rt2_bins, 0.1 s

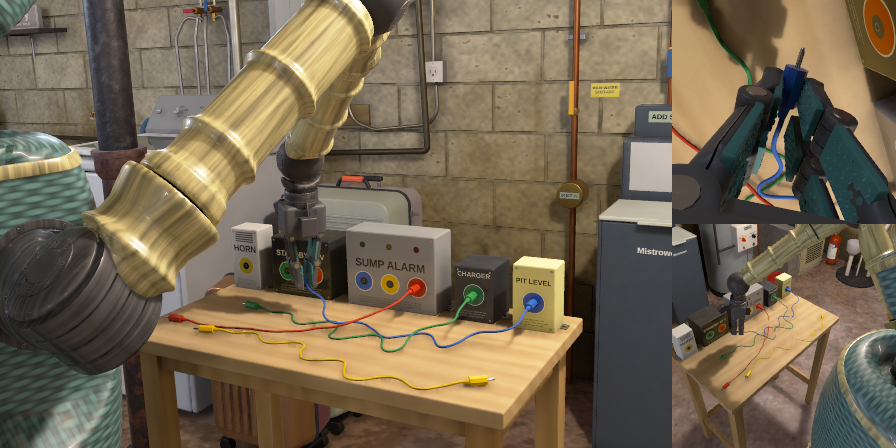R 680 86 73, 4 8 -100, 89 -46 0, 13. Camera -329 -994 507, 70 68 -22, 69 -72 -5

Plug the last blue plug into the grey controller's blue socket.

0 128 116 129 128 128 99 255
